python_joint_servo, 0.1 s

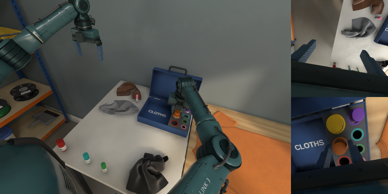R joints 76 29 -71 60 68 -84 29, 639 -233 73, 21 0 -98, -1 -100 0, 40. L joints 103 21 -71 44 82 -115 24, 595 229 309, 0 0 -100, 0 -100 0, 110. Torso joints 363. Base. Camera 78 -235 605, 73 24 -64, 35 -93 5
right.servo_j([1.329, 0.502, -1.234, 1.055, 1.178, -1.468, 0.512])
right.gripper.move(0.040)
left.servo_j([1.802, 0.363, -1.246, 0.776, 1.430, -2.009, 0.417])
left.gripper.move(0.110)
torso.move(0.363)
base.move(0.000, 0.000, 0.000)

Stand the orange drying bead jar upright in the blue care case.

right.gripper.move(0.045)
